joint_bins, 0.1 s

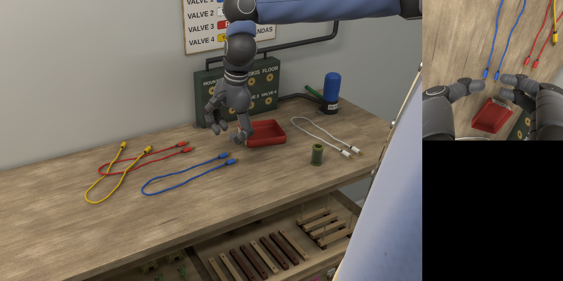R joints 55 57 -66 112 -84 -29 143, 684 -363 104, 19 -2 -98, 98 -9 19, 25, tips 0 -25 159, 15 23 160, -15 23 160. Torso joints 881. Camera 99 365 650, 57 -64 -52, -76 -65 -3

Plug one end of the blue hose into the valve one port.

137 126 115 122 130 136 131 42 128 128 128 128 128 128 128 128 128 128
